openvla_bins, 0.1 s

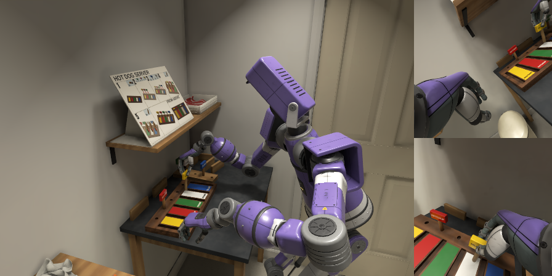R -117 187 1396, -7 100 1, -96 -7 26, 8, tips 16 33 124, 24 56 126, 4 56 125, -12 55 122. L -50 353 935, -22 87 43, 89 36 -29, 25, tips 15 -27 124, 21 -67 125, 4 -67 126, -13 -67 122. Base. Camera 792, -2 -94 -34

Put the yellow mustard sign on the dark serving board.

126 132 117 128 127 127 0 128 128 128 128 129 129 128 128 128 128 128 128 128 128 128 128 128 128 67 128 128 128 128 128 128 128 128 128 128 128 128 128 128 128
